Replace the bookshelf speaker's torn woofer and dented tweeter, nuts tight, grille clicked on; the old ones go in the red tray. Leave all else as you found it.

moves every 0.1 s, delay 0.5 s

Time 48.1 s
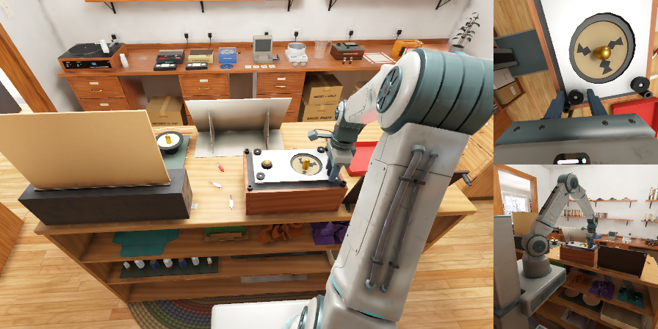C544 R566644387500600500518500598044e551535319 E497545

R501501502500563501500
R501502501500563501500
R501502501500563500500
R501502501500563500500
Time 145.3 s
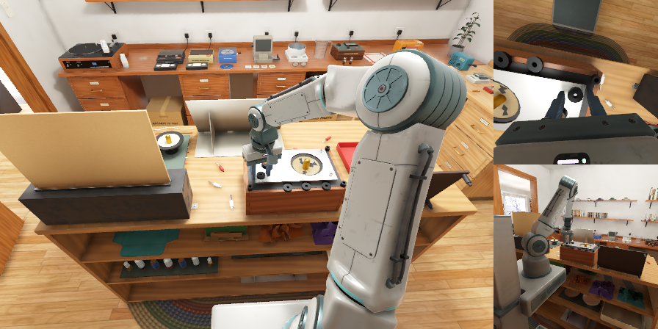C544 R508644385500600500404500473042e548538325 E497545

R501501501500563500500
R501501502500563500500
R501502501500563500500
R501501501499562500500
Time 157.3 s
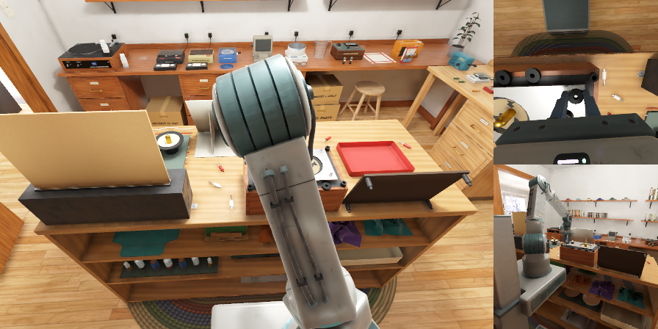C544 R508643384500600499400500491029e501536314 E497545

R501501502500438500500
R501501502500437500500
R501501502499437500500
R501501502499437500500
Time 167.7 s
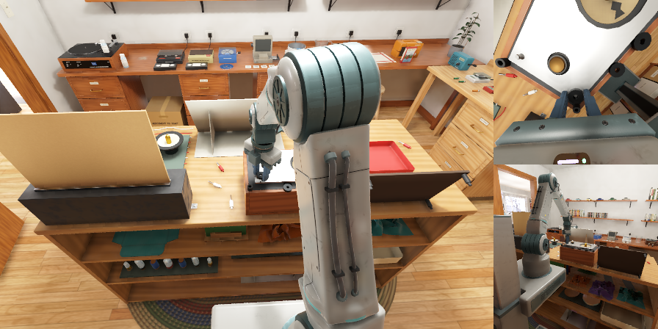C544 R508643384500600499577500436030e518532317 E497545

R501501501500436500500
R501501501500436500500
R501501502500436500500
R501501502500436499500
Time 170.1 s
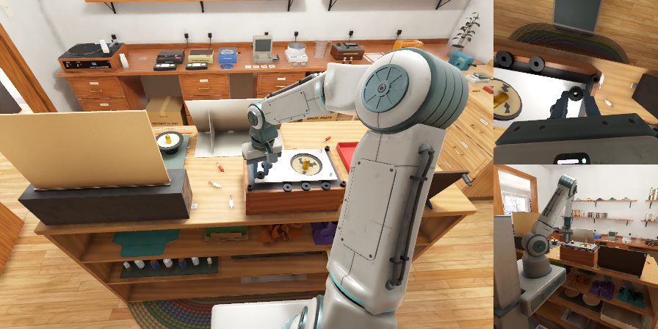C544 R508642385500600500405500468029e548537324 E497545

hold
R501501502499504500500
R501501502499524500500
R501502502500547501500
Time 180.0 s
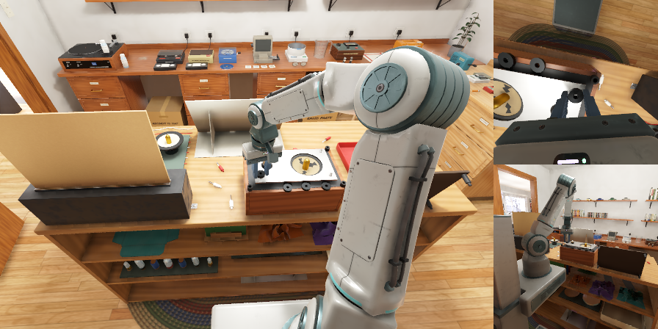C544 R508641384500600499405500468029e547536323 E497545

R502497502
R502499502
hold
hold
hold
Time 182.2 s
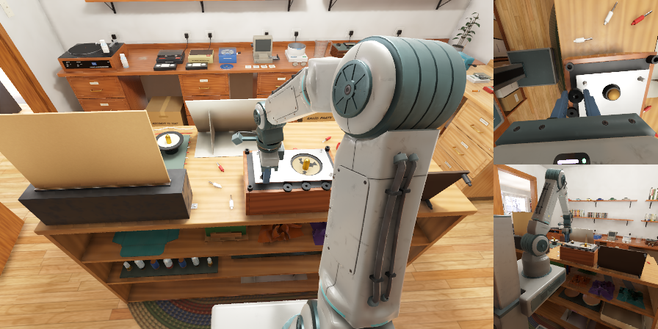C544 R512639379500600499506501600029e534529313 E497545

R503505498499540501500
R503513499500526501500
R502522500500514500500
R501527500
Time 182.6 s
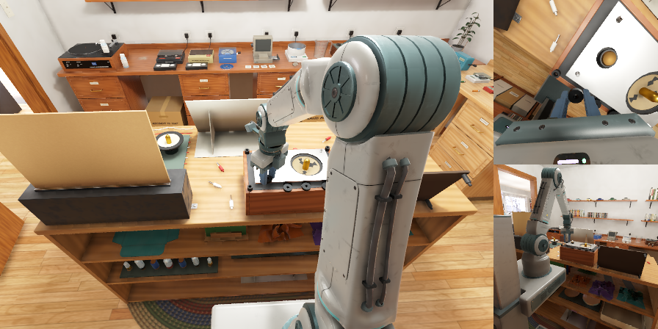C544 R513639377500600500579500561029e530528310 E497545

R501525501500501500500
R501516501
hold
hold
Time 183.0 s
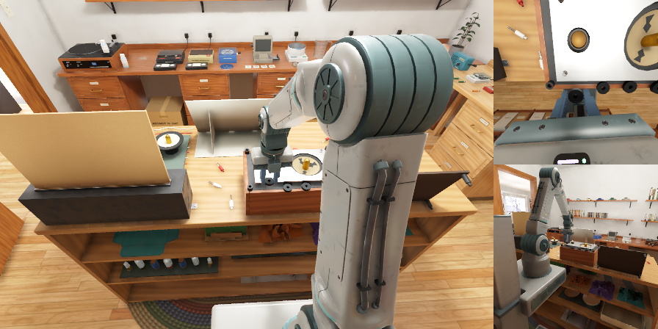C544 R514641375500600500600500509029e528528310 E497545

R501504501499500500514
hold
R501503502
hold
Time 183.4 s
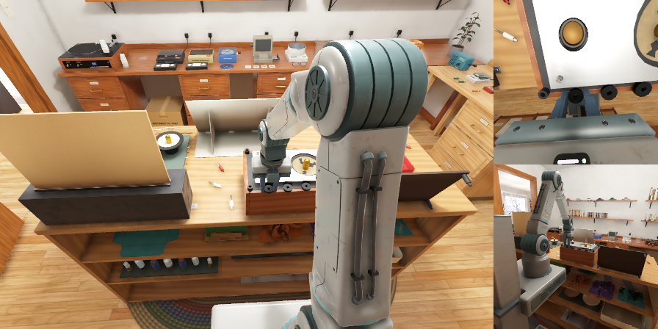C544 R515649375500600500600500504029e527530315 E497545

hold
hold
R501486501
R504473501500500500538
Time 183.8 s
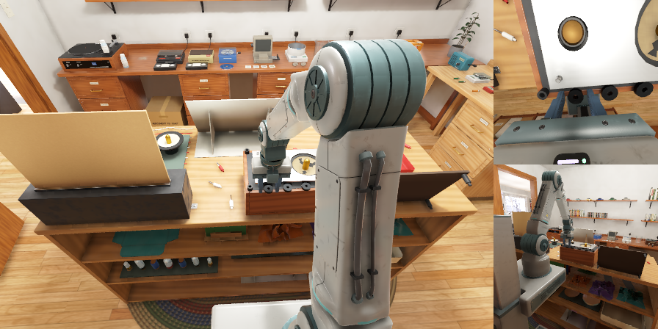C544 R514650375500600499600500504043e527530315 E497545

R513468501501501500500
R526476499
R544486499
R559493497499501500500
R569496496
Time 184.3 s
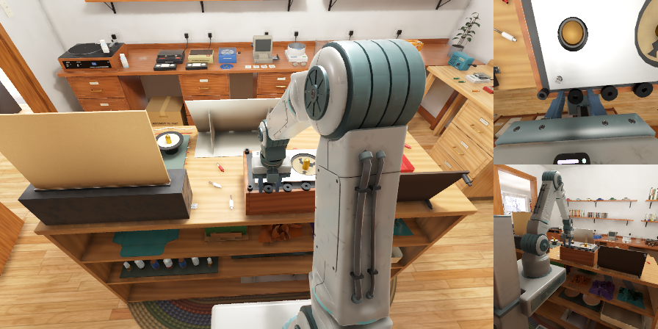C544 R515648375500600499600500504043e527530314 E497545

R569496497500502500500
R558497498
R542498498
R523500499
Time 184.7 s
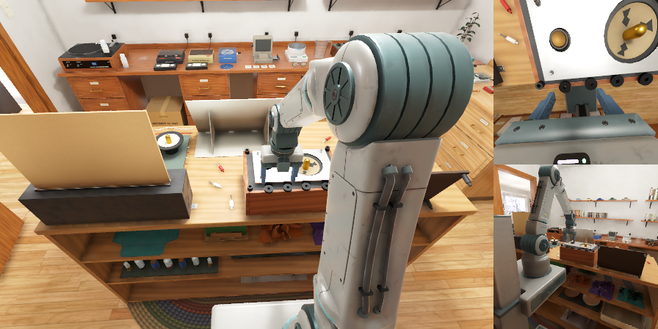C544 R524637374500600500600500503081e530526306 E497545

hold
hold
hold
hold
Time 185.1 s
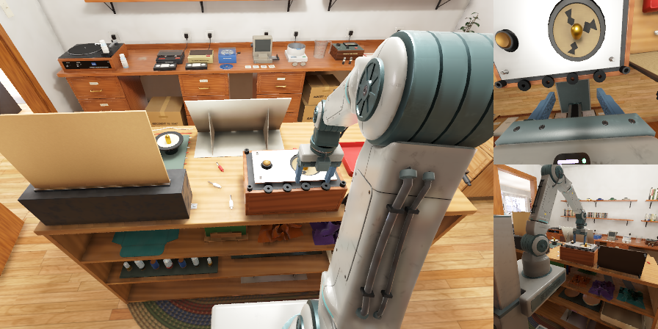C544 R549635372499600500600501501081e537526304 E497545

hold
B509500501
B525500503
B542500506
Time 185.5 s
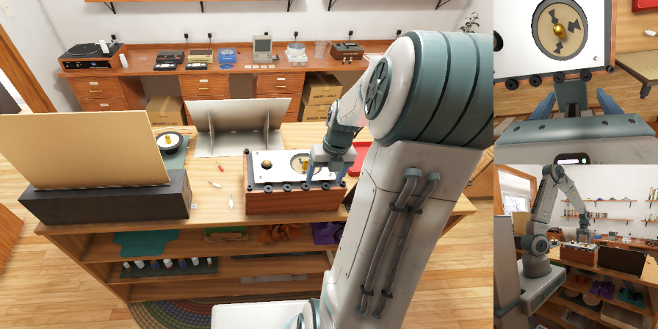C544 R555635372500600500600500501081e539526304 E497545

B551500507
B554500507
B548500507
B535500505
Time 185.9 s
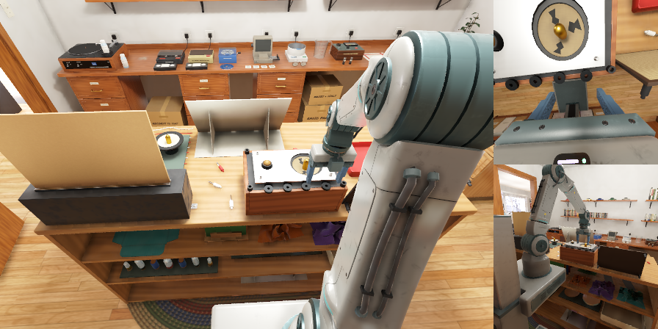C544 R555635372500600500600500501081e538526305 E497545

B517500503
hold
hold
hold
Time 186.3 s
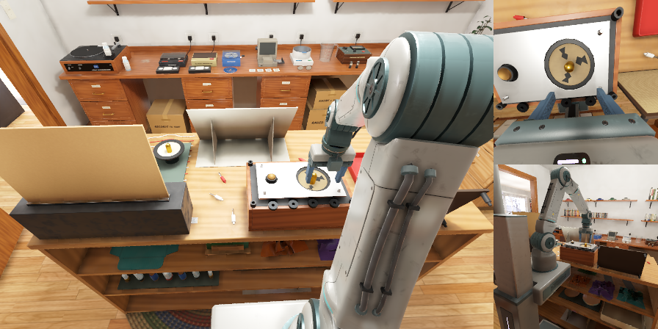C544 R554635373500600500600500501081e538526307 E497545

hold
hold
hold
R500501501 B500500500
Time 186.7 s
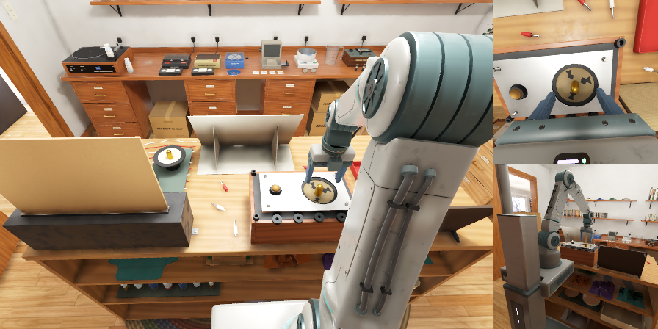C544 R554635373500600500600500501081e538526307 E497545

R500501501
R500501500
hold
hold
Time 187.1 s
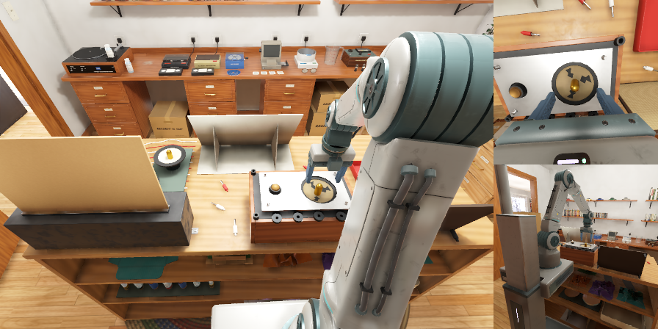C544 R554635373500600500600500501081e538526307 E497545

hold
hold
R499501501
R498501502
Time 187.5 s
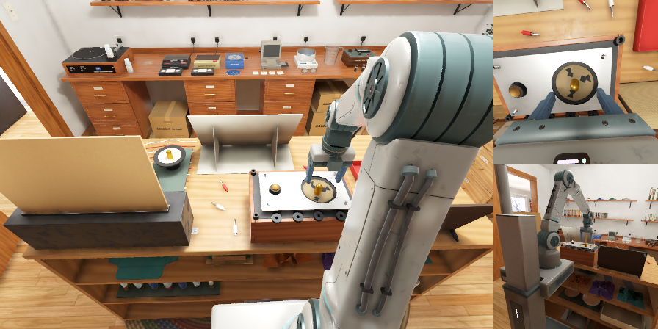C544 R554635373500600500600500501081e538526307 E497545

hold
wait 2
R499514503
R499526505500499500500
R499532505
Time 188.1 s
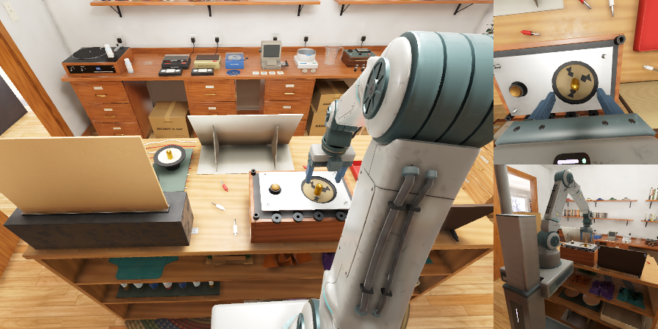C544 R554635373500600500600500501081e538526307 E497545

R499527503
R499516500
R500507501500500500524
R500503502
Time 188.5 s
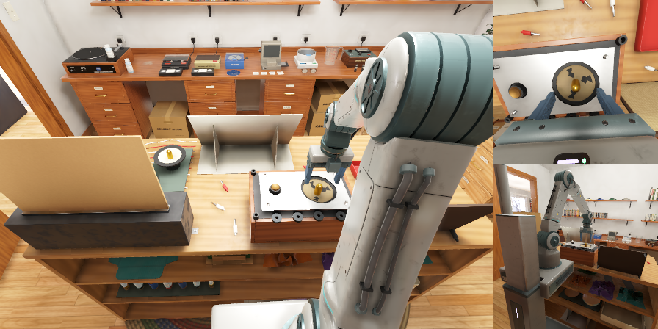C544 R554638374500600500600500501081e538526308 E497545

R500503502
R499504501
hold
hold
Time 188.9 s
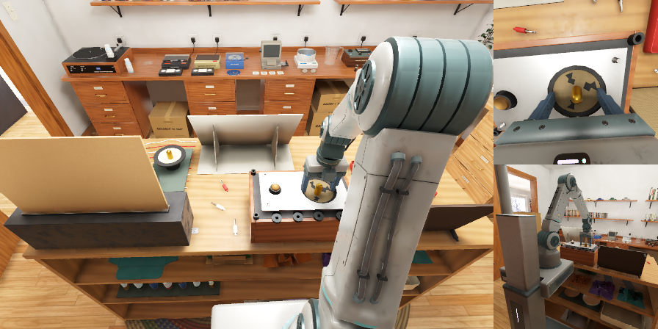C544 R553646374500600500600500502081e539529314 E497545

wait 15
R499489501
R501474502500501500500
R506463506501506500500
R515464510500512501500
R529469518500522501500
R541475525500531501500
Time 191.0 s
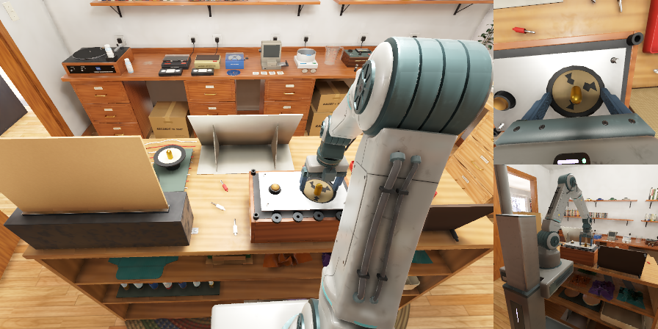C544 R554646374500600500600500502097e539529314 E497545

R552482530500539501500
R557490533500543501500
R560499534500544501500
R558508534501544501500
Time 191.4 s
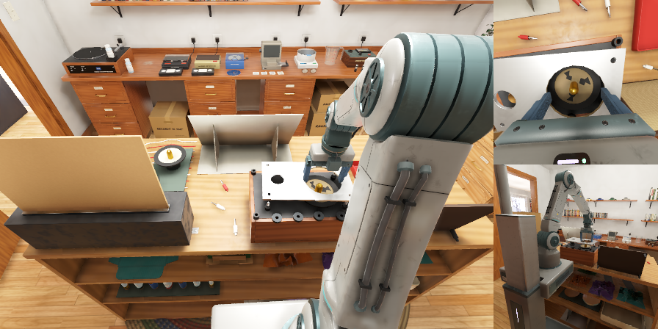C544 R556634375501600500600499494097e539527309 E497545

R553522531501540501500
R547536528501535501500
R540549524500530500500
R535556521501526500500
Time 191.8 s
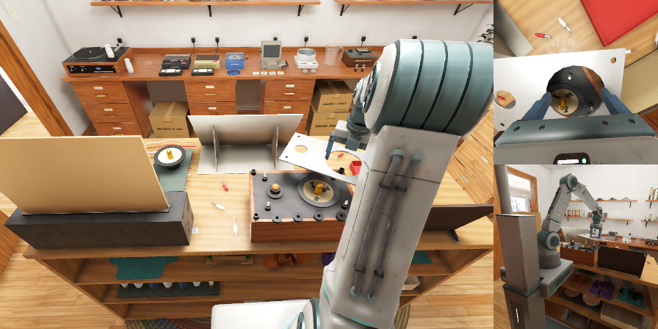C544 R575627386500600500585500447097e543531317 E497545

R529562518501522500500
R526563515501518500500
R519559512501513500500
R513551510502509500500
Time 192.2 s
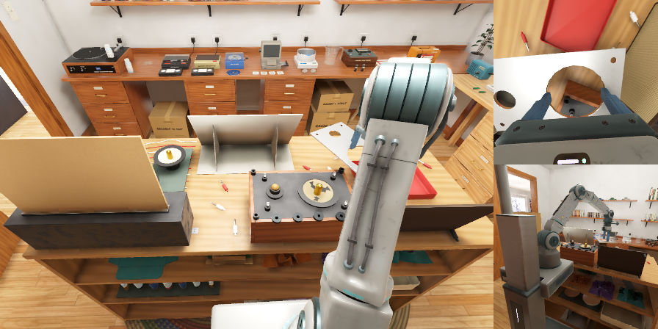C544 R596634397500600499543500410097e552544333 E497545

R507538506
R502526503501501500500
R500514502
hold
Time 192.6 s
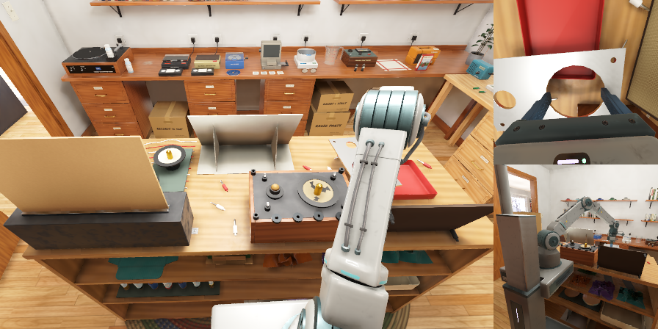C544 R609657404500600499511499401097e559561346 E497545

hold
hold
hold
hold
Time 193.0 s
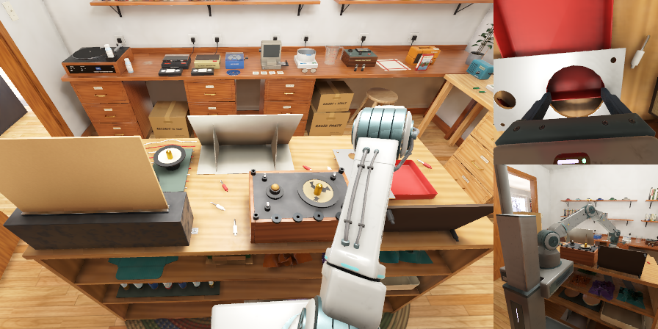C544 R612674406500600499502499400096e564572351 E497545

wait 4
R499506502501500500490
R499506502501500500490
R499506502501500500489
hold
hold
hold
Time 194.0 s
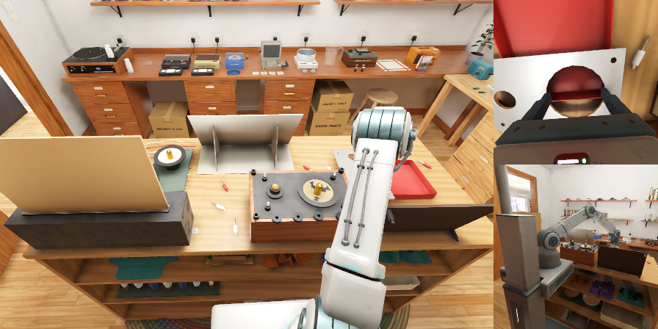C544 R613674406500600499502499400097e564573352 E497545

R498488500500500500461
R493474497500501499500
R482462491500502497500
R470461485500503496500
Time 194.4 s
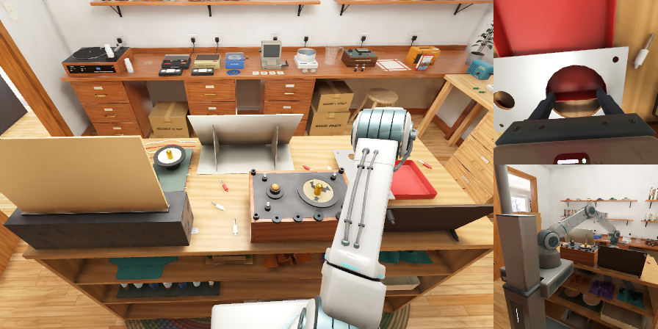C544 R612675406500600500502500400080e564573352 E497545

R462459481499505495500
R459458479499505495500
R457458478499506494500
R456461476499506494500
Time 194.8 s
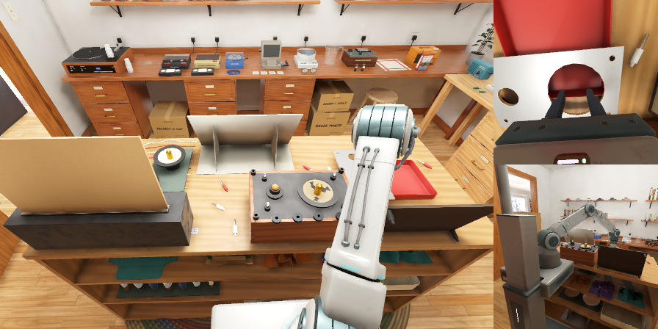C544 R611670405500600500501500400041e562569350 E497545

R452468474499506494500
R449476472498507493500
R445484471498507493500
R445488471498507493500
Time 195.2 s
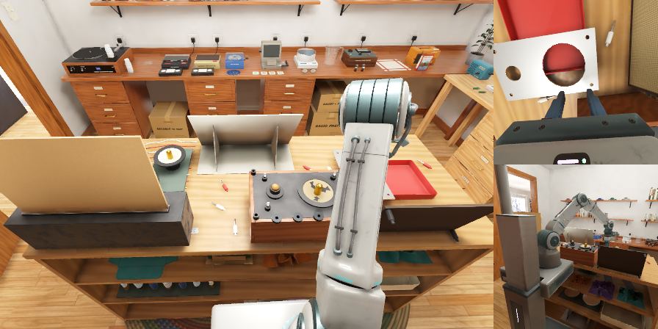C544 R598653398507600500495500400041e547551342 E497545

R452492474498506494500
R461494479498506495500
R473497487498504496500
R482498492499503498500
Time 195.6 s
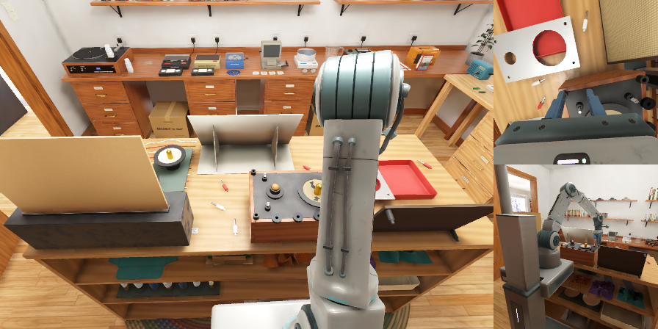C544 R579639388515599499487501401041e531537328 E497545

R490500496
R495500498
R497500500499500499500
hold
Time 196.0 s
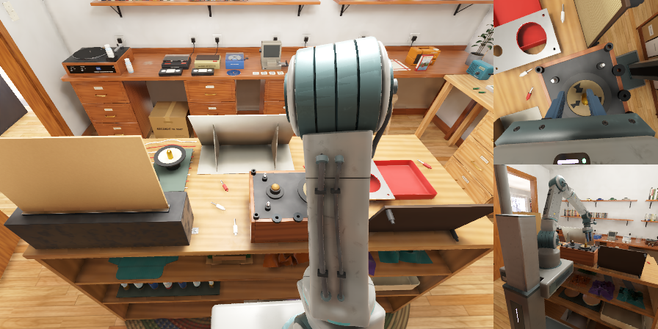C544 R560635377524597495479500402041e519530315 E497545

R499501502
hold
hold
R500513501
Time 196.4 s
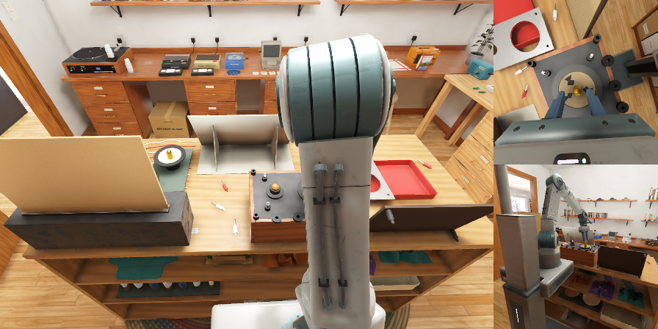C544 R554634374525597494476500403041e517529312 E497545

R500525501
R501531501
R501528501
R501518501
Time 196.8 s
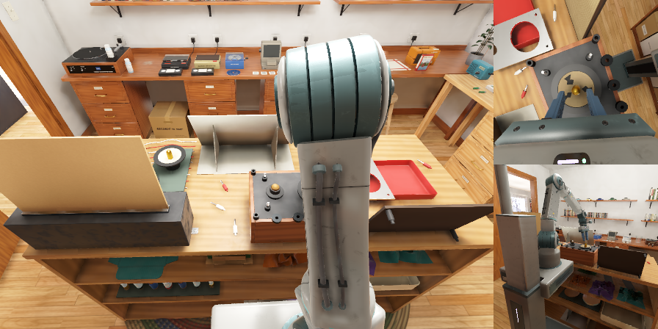C544 R554634374526596493476500403041e516529312 E497545

hold
hold
hold
R500501501500500500460
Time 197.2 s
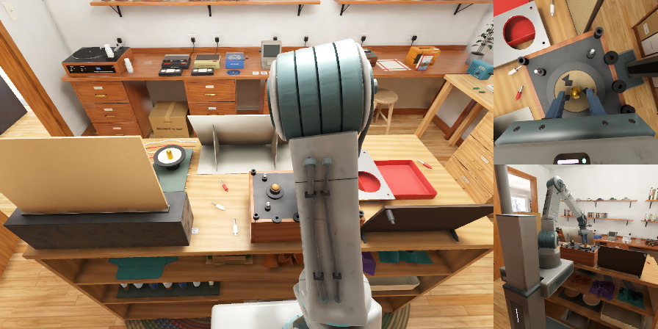C544 R554642373526596493476499403041e515532316 E497545

hold
hold
hold
hold
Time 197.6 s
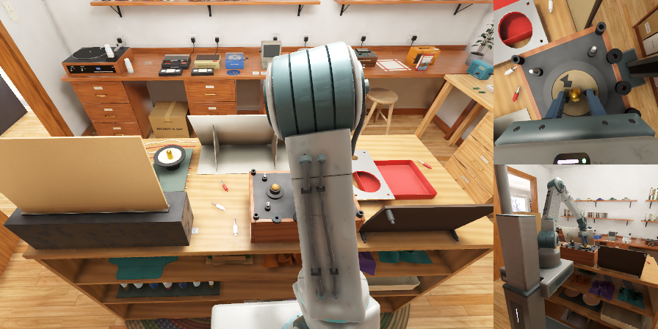C544 R554645374526596493476500403041e515533319 E497545

hold
R500486501
R500470501
R500452501
R503445502
R510454507500498500500
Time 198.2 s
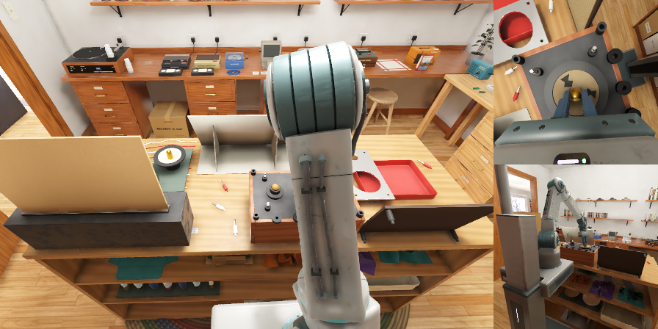C544 R554645374526596493476500403021e515533318 E497545

R520469511500496500500
R536487518500493499500
R549496525500490499500
R559501529500487499500
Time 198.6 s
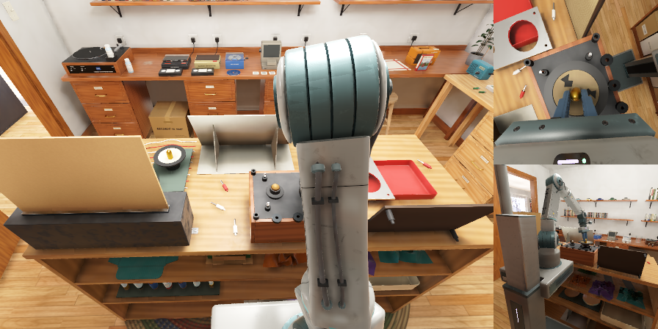C544 R554632373526596493476500403021e516530312 E497545

R562502530500486499500
R563506530501486499500
R562511530501487499500
R561518529500487499500
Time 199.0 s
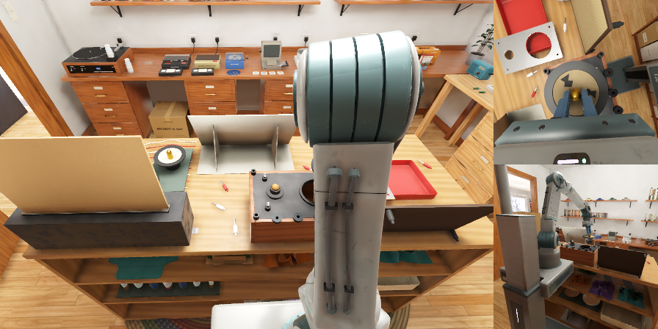C544 R564621378526596495483500401021e521527309 E497545

R560523529500487499500
R559526528500487499500
R559527529501487499500
R558527529500487499500
